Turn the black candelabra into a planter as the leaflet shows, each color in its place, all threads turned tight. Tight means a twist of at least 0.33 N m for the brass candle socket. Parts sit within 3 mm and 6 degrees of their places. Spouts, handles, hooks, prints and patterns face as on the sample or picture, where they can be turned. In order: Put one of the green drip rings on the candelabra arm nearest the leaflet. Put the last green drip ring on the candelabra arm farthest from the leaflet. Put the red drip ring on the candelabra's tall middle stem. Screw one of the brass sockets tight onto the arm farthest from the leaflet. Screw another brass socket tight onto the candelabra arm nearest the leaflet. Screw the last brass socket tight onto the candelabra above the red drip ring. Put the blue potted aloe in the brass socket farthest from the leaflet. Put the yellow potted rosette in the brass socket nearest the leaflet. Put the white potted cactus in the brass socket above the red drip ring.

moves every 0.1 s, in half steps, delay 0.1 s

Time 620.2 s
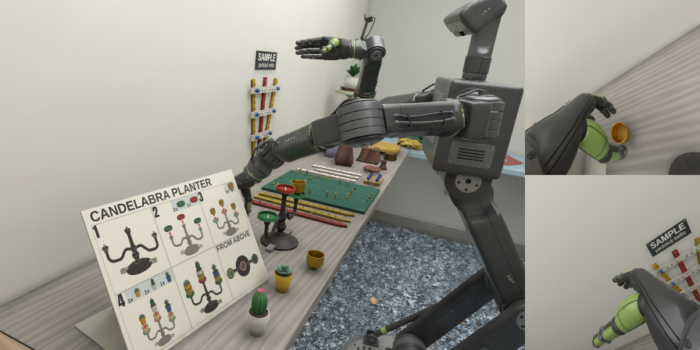C517 R537491597420524445441487580096t515488623i521606624m504606625r487607622l472604602e606543648 L486610520500600500597500476062t515492624i524415625m506415626r490460566l479461559e552527457

L490516478500470500500
L495510487500484502500
L499502494
L502498498500498500500
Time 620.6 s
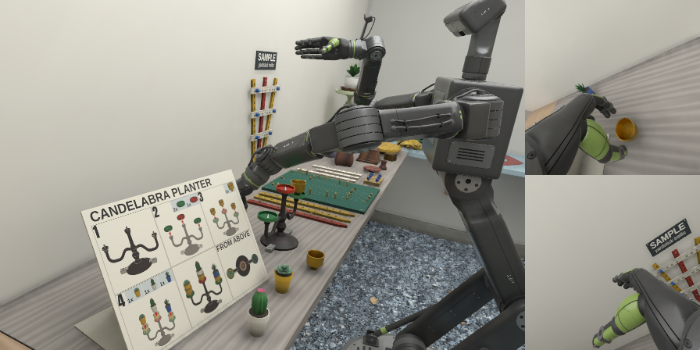C517 R537491597420524445441487580096t515488623i521606624m504606625r487607622l472604602e606543648 L484614515500600500600500496062t515492624i524415625m506415626r490460566l479461559e552531458

L502496500
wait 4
L502498502
hold
hold
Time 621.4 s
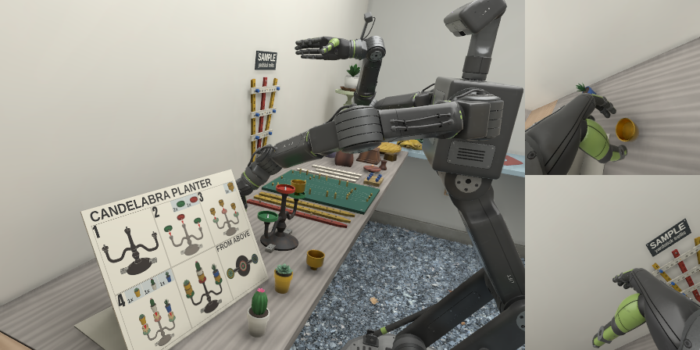C517 R537491597420524445441487580096t515488623i521606624m504606625r487607622l472604602e606543648 L484614515500600500600500496062t515492624i524415625m506415626r490460566l479461559e552531459

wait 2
L502504502
L502508502e496500511
L503508504
L503506504
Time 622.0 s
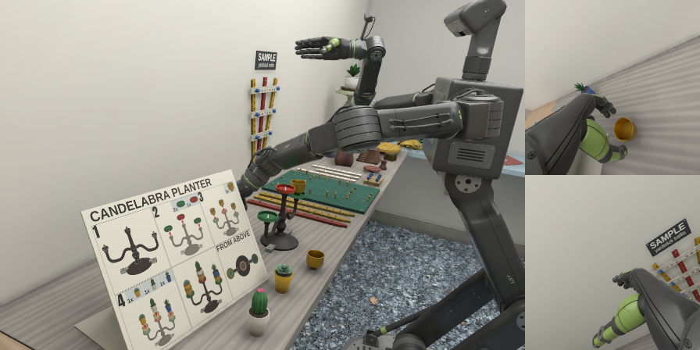C517 R537491597420524445441487580096t515488623i521606624m504606625r487607622l472604602e606543648 L484616516500600500600500496062t515492624i524415625m506415626r490460566l479461559e552532460

L502508502
L502510502
L502510502
L502508500
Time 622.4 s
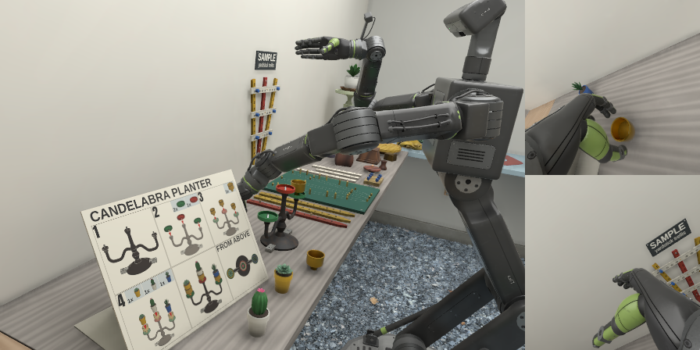C517 R537491597420524445441487580096t515488623i521606624m504606625r487607622l472604602e606543648 L484618516500600500600500496062t515492624i524415625m506415626r490460566l479461559e552533461

L502508500
L502508502
L502510502
L504510501
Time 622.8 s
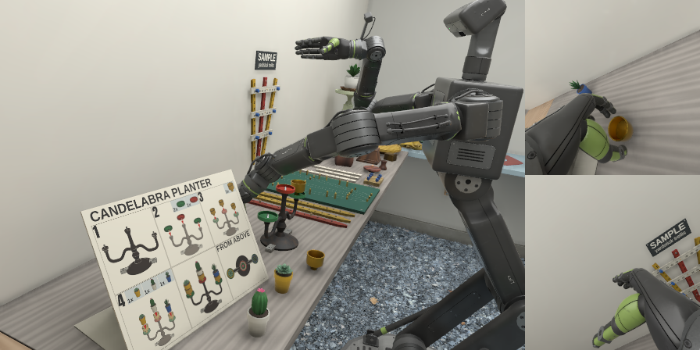C517 R537491597420524445441487580096t515488623i521606624m504606625r487607622l472604602e606543648 L484620517500600500600500496062t515492624i524415625m506415626r490460566l479461559e552534462

L504510499
L502508500
L500508500
L502508500
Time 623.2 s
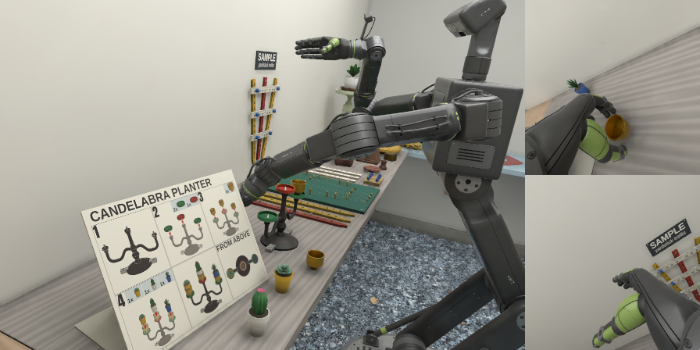C517 R537491597420524445441487580096t515488623i521606624m504606625r487607622l472604602e606543648 L484623517500600500600500496062t515492624i524415625m506415626r490460566l479461559e552536462

L502506500
L502502500
hold
hold
Lt500495500i500505500m500505500
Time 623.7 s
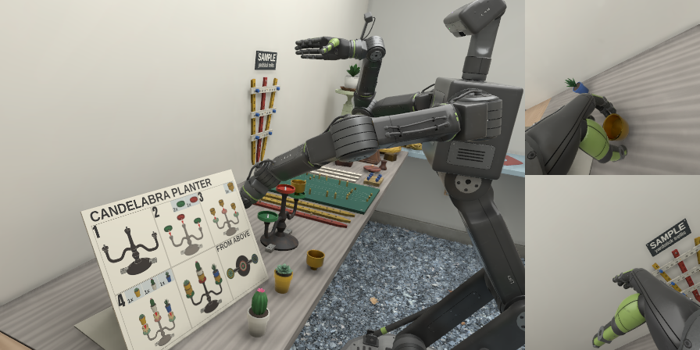C517 R537491597420524445441487580096t515488623i521606624m504606625r487607622l472604602e606543648 L484624517500600500600500496062t515492624i524415625m506415626r490460566l479461559e552537463

hold
Lt500495500i500505500m500505500
Lt500496500i500505500m500505500
Lt500496500i500505500m500506500
Lt500496500i500505500m500506500
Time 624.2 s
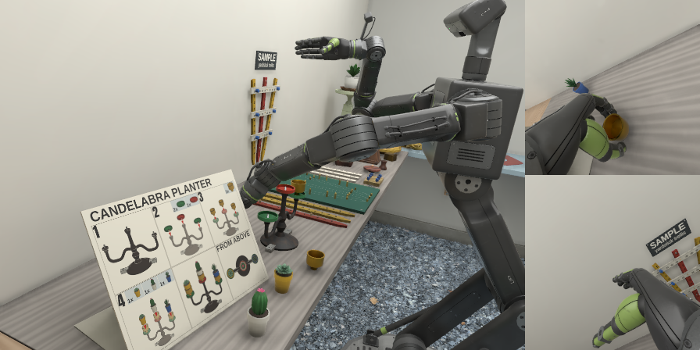C517 R537491597420524445441487580096t515488623i521606624m504606625r487607622l472604602e606543648 L484624517500600500600500496051t515487624i524421625m506421626r490460566l479461559e552537463

Lt500496500i500505500m500506500
Lt500496500i499500500m500506500
Li499502500m500502499
Lt501486498i499507499m500506498r500500498l500499498
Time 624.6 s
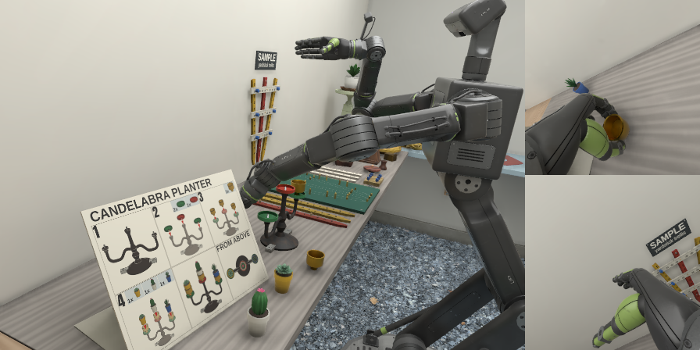C517 R537491597420524445441487580096t515488623i521606624m504606625r487607622l472604602e606543648 L484624517500600500600500496043t515484625i524424626m506427626r490460566l479461559e552537463

Lt502477495i499513498m500510496r500500497l501500497
Lt502474494i499513497m500512496
Lt502473494i499515497m500514496r500500497l501499498
Lm500514496r500500497l501499498
Lt502474493i498515497l500500498
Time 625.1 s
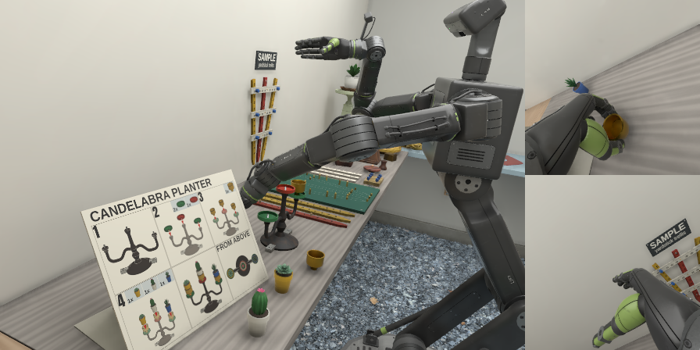C517 R537491597420524445441487580096t515488623i521606624m504606625r487607622l472604602e606543648 L484624517500600500600500496040t515482624i524426625m506428625r490460563l479461556e552537463

Lr500500497l500500498
hold
L502494500r500500497l500499498
L502476502
L501454508500498500500
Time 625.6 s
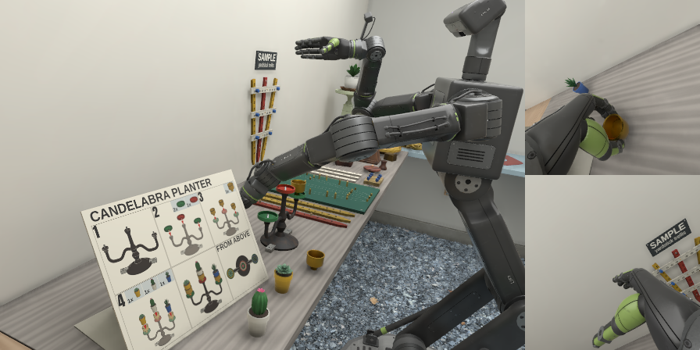C517 R537491597420524445441487580096t515488623i521606624m504606625r487607622l472604602e606543648 L484624517500600500600500496039t515482624i524426625m506428625r490460559l479460553e552537463

L501430526500486500500r499499498l500499498e490466514
L504414544500472500500e486460533
L520404539498458500500e488456533
L534402520498448500500r500498499e492456522
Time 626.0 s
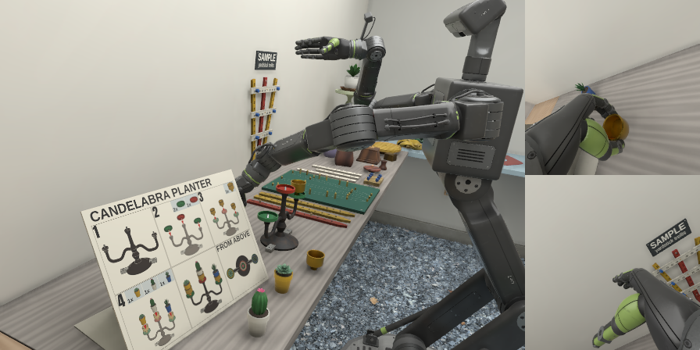C517 R537491597420524445441487580096t515488623i521606624m504606625r487607622l472604602e606543648 L484612521500600500600500507039t514482624i524426625m506428625r490459557l478459551e550530465

L543406502500444500500e493456518
L549414491500444500500e498460511
L552420482500444500500e499464506
L556430473500444498500e500470502
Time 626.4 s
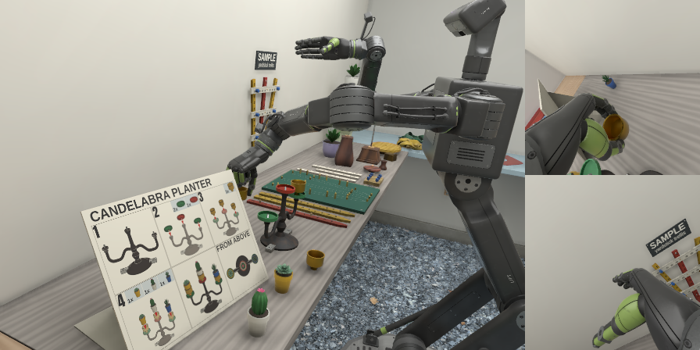C517 R537490598420524445441487580096t515488623i521606624m504606625r487607622l472604602e606543648 L492592523499600500589501545039t514482624i524426625m506428625r490457556l478459551e549521467

L560442460500444500500e502478491
L563464447498444500500e506486478
L560502438498446498500t504473494
L551534433500450498500
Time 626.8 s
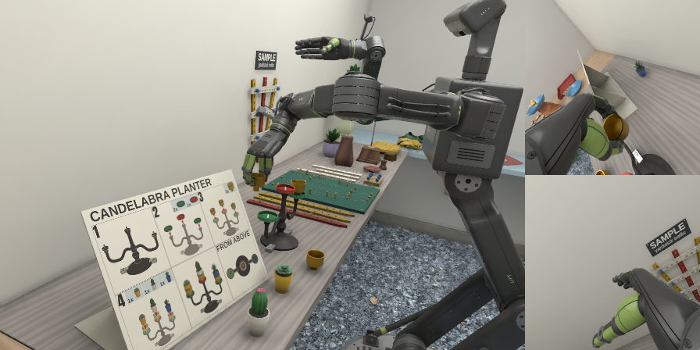C517 R537491598420524445441487580096t515488623i521606624m504606625r487607622l472604602e606543648 L504581515499600500564501577039t514482624i524426625m506428625r490457556l478459551e550516464

L534546445500462498500
L520536464500476498500
L511518484
L505504495
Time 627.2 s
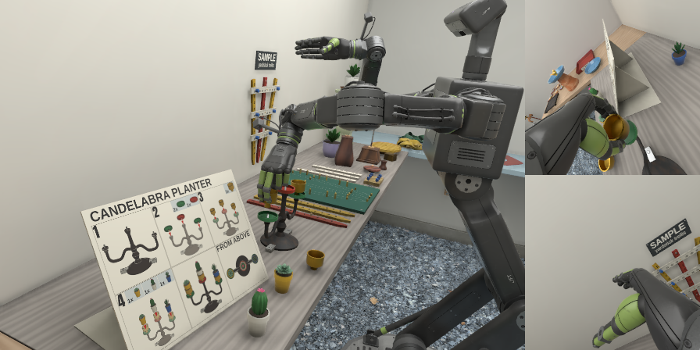C517 R537491597420524445441487580096t515488623i521606624m504606625r487607622l472604602e606543648 L511589504500600500539500592039t516482625i524426625m506428625r490457556l478459551e551521459

L504498499498500500500
hold
L502496500t502473493
hold
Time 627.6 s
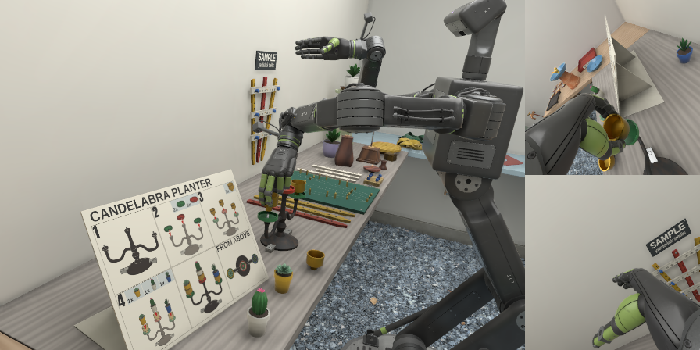C517 R537491597420524445441487580096t515488623i521606624m504606625r487607622l472604602e606543648 L512590503500600499538501592039t516482625i524426625m506428625r490457556l478459551e551521459

hold
L500498498502508502500
L499500494502514502500
L501500494502510500500
hold
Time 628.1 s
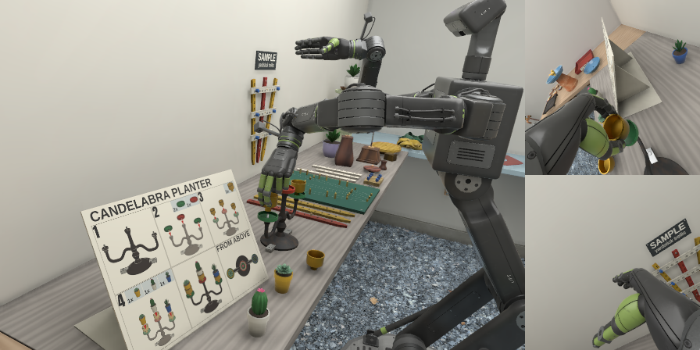C517 R537491597420524445441487580096t515488623i521606624m504606625r487607622l472604602e606543648 L511590503500600500543500590039t516482625i524426625m506428625r490457556l478459551e552521457

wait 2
L502498500
L504502499t501473493m500512496
L504506499
L504508499
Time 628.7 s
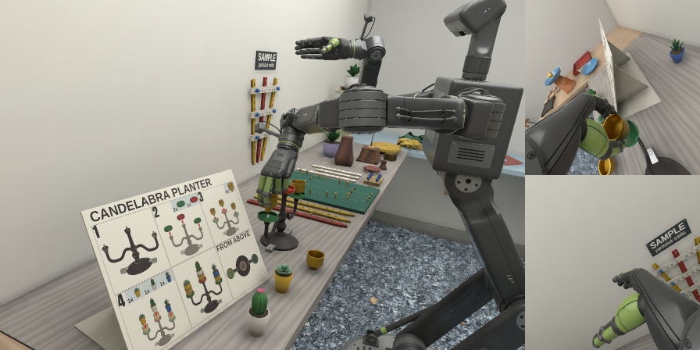C517 R537491597420524445441487580096t515488623i521606624m504606625r487607622l472604602e606543648 L511590502500600501544500590039t516482625i524426625m506428625r490457556l478459551e552521456

L502506500
L502506500
L502506500
L504508499
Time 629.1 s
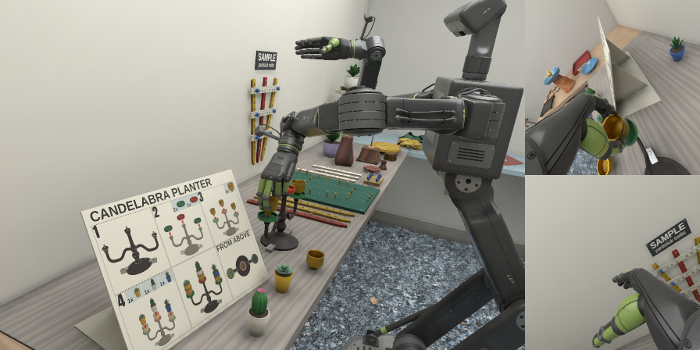C517 R537491597420524445441487580096t515488623i521606624m504606625r487607622l472604602e606543648 L511593502500600501544499590039t515482625i524426625m506428625r490457556l478459551e552522457

L502510500
L502512500
L502510498498500502500e497498507
L502496498500500500500e499500504
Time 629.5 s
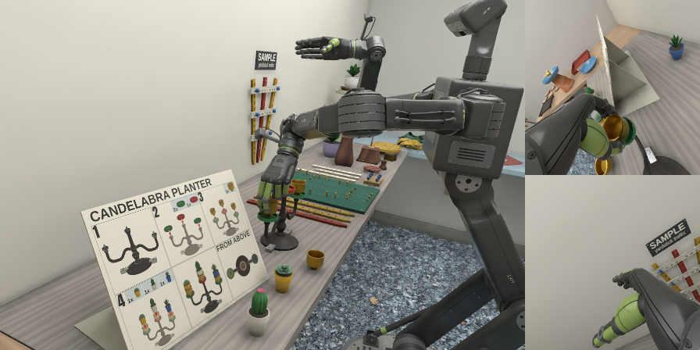C517 R537491598420524445441487580096t515488623i521606624m504606625r487607622l472604602e606543648 L511594503500600501544499590039t514482625i524427625m506428625r490457556l478459551e552523457

L502496498
L502498498500500500500
hold
hold
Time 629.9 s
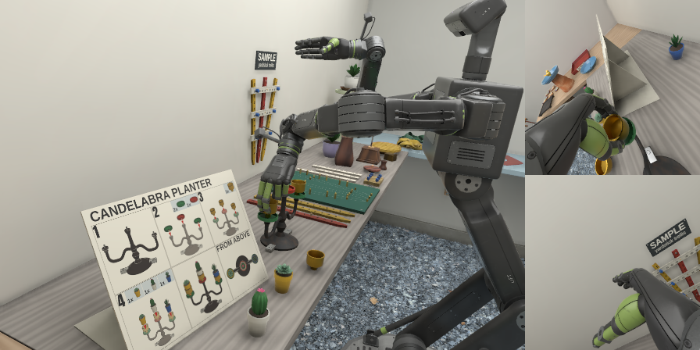C517 R537491597420524445441487580096t515488623i521606624m504606625r487607622l472604602e606543648 L511594503500600501544499590039t514482624i524427626m506428625r490457556l478459551e552523457

hold
L502498498498504500500
L501498496498532500500
L501500494500564502500
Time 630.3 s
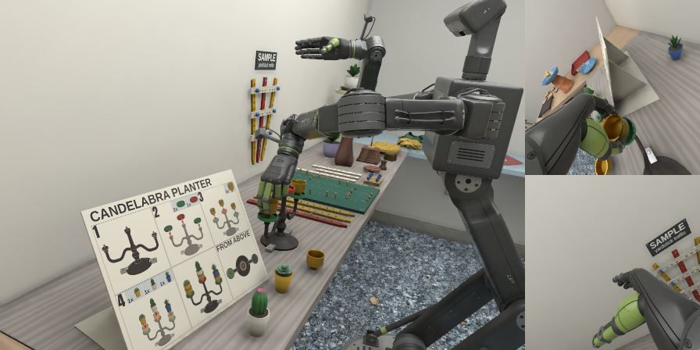C517 R537491598420524445441487580096t515488623i521606624m504606625r487607622l472604602e606543648 L511594503500600500548500588039t514482624i524427626m506428625r490457556l478459551e552523457

L499500494500584502500
L499500494500592500500
L499500494500594500500
L499500496500594500500
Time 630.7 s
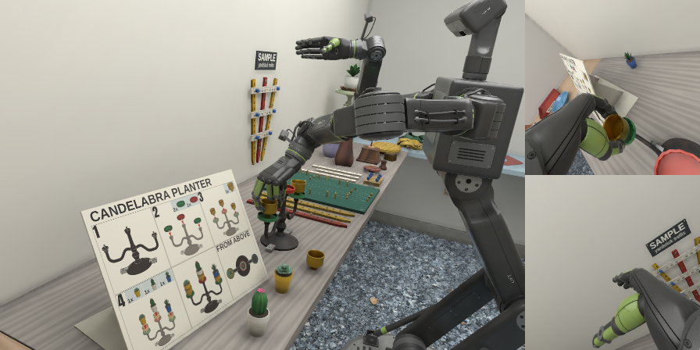C517 R538491598420524445441487580096t515488623i521606624m504606625r487607622l472604602e606543648 L511594503500600501590500544039t515482625i524427626m506428625r490457556l478459551e558522445

L497500496500596500500
L499500496500596500500
L499500496500596500500
L500500498500596500500
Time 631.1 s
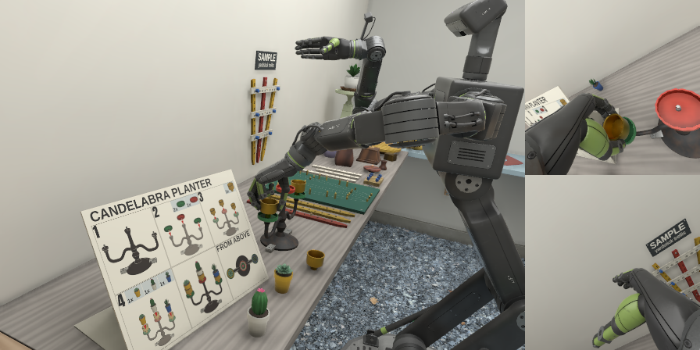C517 R537491597420524445441487580096t515488623i521606624m504606625r487607622l472604602e606543648 L511594502501600500597500476039t516482624i524426626m506428625r490457556l478459551e567521431

L502500502506588497500
L505496505516570489500
L507496507517564483500
L507496507508578490500
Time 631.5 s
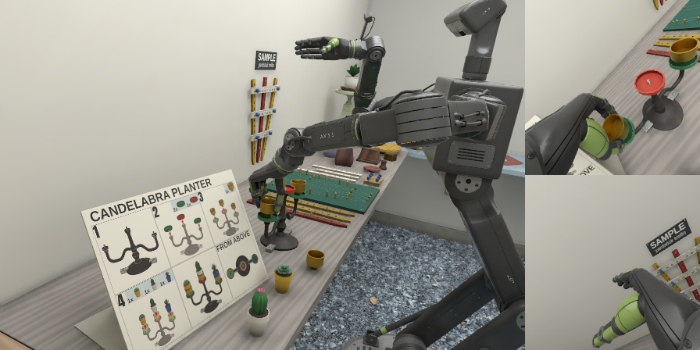C517 R537491597420524445441487580096t515488623i521606624m504606625r487607622l472604602e606543648 L511594503506600504568499427039t514481624i524426626m506427625r490457556l478459551e571520427

L507498505501606506500
L504500501500628520500t505474493
L502500500501626518500
L502498500503608507500
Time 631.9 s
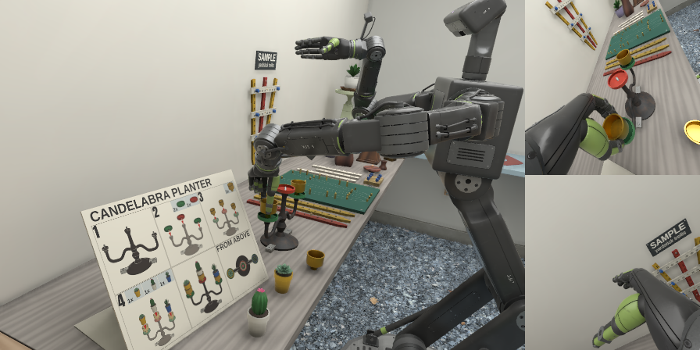C517 R537491597420524445441487580096t515488623i521606624m504606625r487607622l472604602e606543648 L510594503501600500496500400039t515481624i524425626m506427625r490457556l478459551e566526433

L502498502502598502500
L502500502500592500500
L504500499500578500500
L504500499500546500500
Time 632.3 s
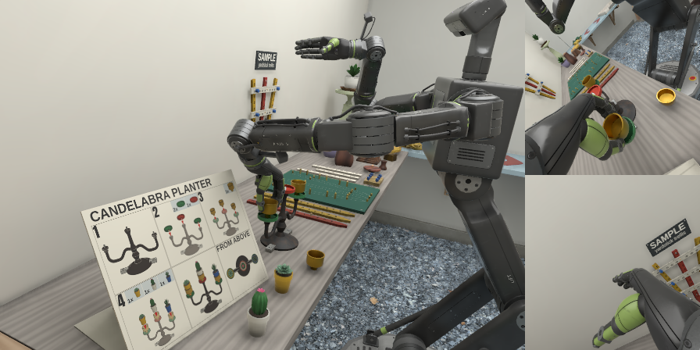C517 R537491597420524445441487580096t515488623i521606624m504606625r487607622l472604602e606543648 L510595503499600500432500427039t516481624i524425626m506427625r490457556l478459551e556531449

hold
L502500498500502500500
hold
hold
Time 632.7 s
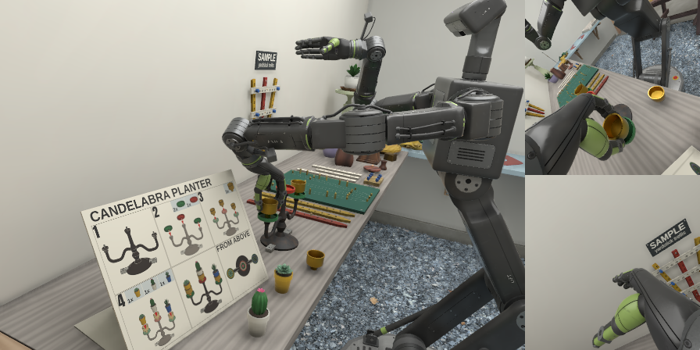C517 R537491597420524445441487580096t515488623i521606624m504606625r487607622l472604602e606543648 L510595503499600501423500436039t516481624i524425626m506427626r490457556l478459551e553532455

L506500497500496500500t501482497i499512498m500510498
L507500495500492500500t500495499i500503499m500503499
L509500494500486500500t500501500i500498500m500499500e503494485
L509500494500478500500t502503500i500496500m500497500
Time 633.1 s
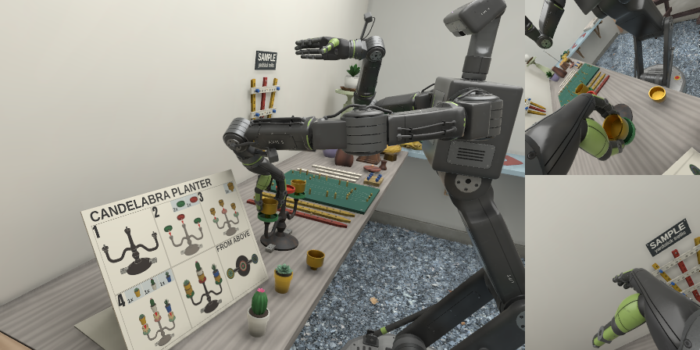C517 R537491598420524445441487580096t515488623i521606624m504606625r487607622l472604602e606543648 L511595503499600501425500434041t514482624i525425626m506427626r490457556l478459551e554532454

L507500495498456500500t502504500i500494500m500494500
L506500497500432500500t502507500i499494500m501491500r500503503l501502503
L502498500500410500500t500505500m501492499r500502506l500502505e545494424
L500498502500396500500m500497499r500501505l500501504
